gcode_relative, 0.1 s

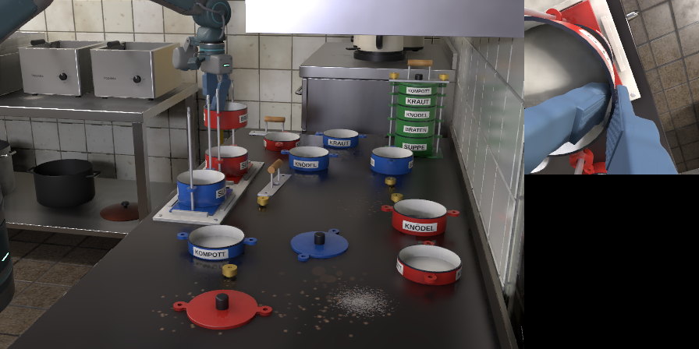R 514 499 163, -1 -1 -100, -73 69 0, 3. Base. Camera 843 -1022 505, -13 94 -32, 99 13 0

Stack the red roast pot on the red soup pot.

G91 G1 X-0.4 Y-0.4 Z-16.6 A0.0 B0.0 C0.0 S0.0
